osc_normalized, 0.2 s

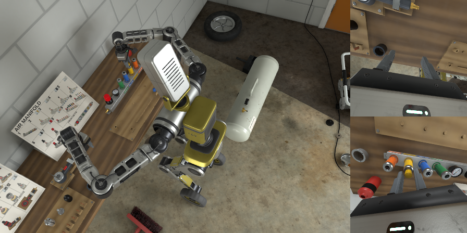R 530 -223 940, 0 0 -100, -38 93 0, 27. L 399 375 958, 0 0 -100, 0 -100 0, 70. Base. Camera -395 591 2234, 32 -40 -86, -88 -46 -12

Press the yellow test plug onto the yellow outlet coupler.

[0.000, 0.000, 0.000, 0.000, 0.000, 0.000, 0.50, 0.000, 0.000, 0.000, 0.000, 0.000, 0.000, -0.27, 0.000, 0.000, 0.000]
